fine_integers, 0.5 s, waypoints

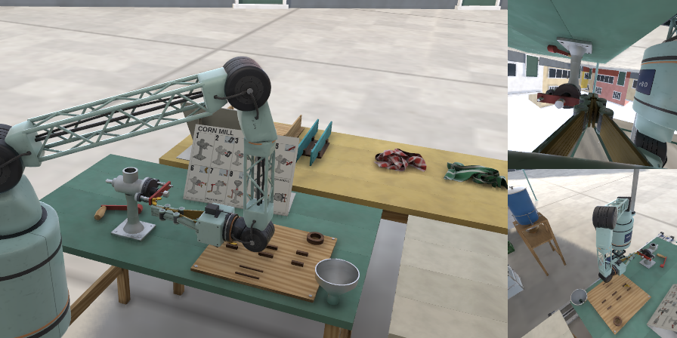R 392 -245 148, 0 100 0, -100 0 0, 0. Base. Camera -891 -976 1010, 86 28 -43, 33 -94 5
39213,-24540,14750,-12115,12108,12037,0,0,0,0

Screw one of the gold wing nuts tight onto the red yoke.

39298,-25994,14950,-12861,10848,10785,3000,9,67,2
